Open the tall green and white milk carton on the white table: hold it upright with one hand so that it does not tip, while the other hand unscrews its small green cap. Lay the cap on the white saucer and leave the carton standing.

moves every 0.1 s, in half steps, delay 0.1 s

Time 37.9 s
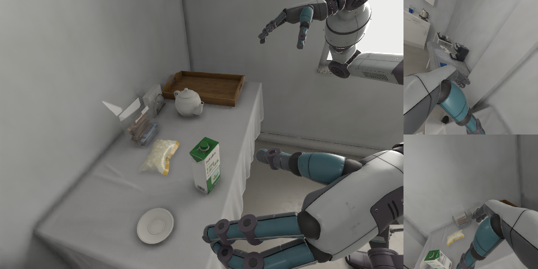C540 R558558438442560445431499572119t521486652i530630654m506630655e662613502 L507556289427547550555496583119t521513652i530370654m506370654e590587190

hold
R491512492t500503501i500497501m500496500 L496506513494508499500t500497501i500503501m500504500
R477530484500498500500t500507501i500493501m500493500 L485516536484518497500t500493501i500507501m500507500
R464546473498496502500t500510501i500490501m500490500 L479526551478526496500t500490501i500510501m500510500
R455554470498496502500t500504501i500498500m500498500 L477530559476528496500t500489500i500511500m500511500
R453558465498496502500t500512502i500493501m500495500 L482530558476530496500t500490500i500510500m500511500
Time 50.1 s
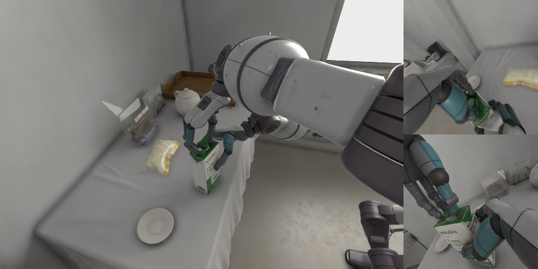C540 R490636374450550429418500557054t522520653i530594655m506594655e628664449 L488609372500600499590500543035t522470653i530414655m505414654e545535272

L502498500504612499500e512546378
L502500498504606499500
L500498498504596499500e513542415
L500500498504574499500
L498498500506540499500
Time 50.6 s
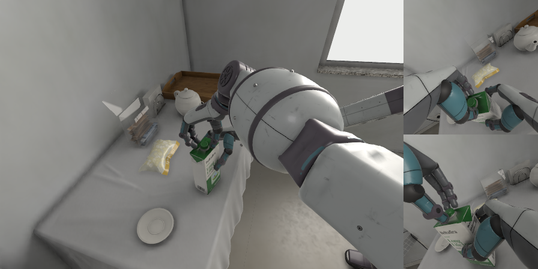C540 R490636374450550429418500557054t522520653i530594655m506594655e628664449 L488608372499600498589500454035t522470653i530414655m505414654e548545249

hold
hold
hold
hold
L500500500
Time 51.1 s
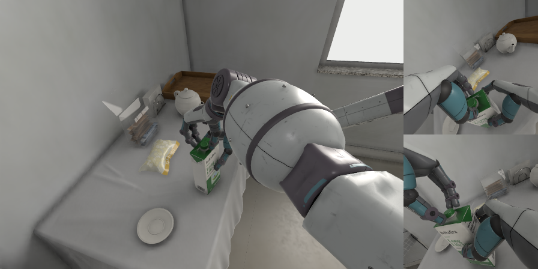C540 R490636374451550429418500557054t522520653i530594655m506594655e628664449 L488608372500600500583500445035t522470653i530414655m505414654e548547247

L500502500
L500504500
hold
hold
hold
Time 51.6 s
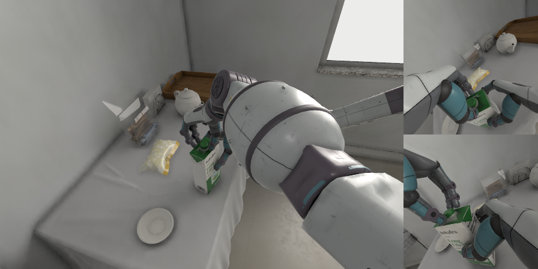C540 R490636374451550429418500557054t522520653i530594655m506594655e628664449 L488609372500600500583500445035t522470653i530414655m505414654e548547247

Lt500497500i500504500m500503500
Lt500495500i500505500m500505500
Li500506500
Lt500496500i500506500m500505500
Lt500501500i500506500m500505500
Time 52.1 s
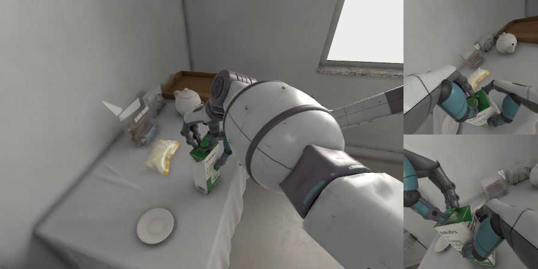C540 R490636374451550429418500557054t522520653i530594655m506594655e628664449 L488609372500600501583500445025t522466653i530421655m505419654e548547247

Li500506500m500505500
Li500503500m500505500
Li500500499m500505500
Lm500505500
Lm500505500
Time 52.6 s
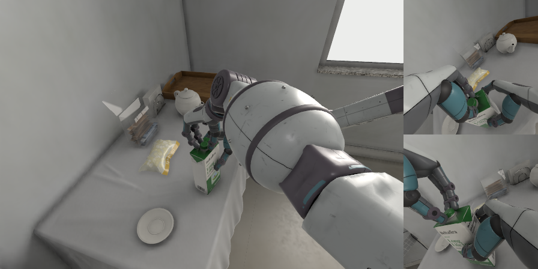C540 R490636374450550429418500557054t522520653i530594655m506594655e628664449 L488609372500600501584500445022t522468653i530424654m505427655e548547247

Lt500498500m501500500
Lt500491499i500505499m500502499
Lt501486497i500508498m500503498
Lt501486497i500508498m500505498
L500500500498484500500t501485496i499510497m501506497e500486510
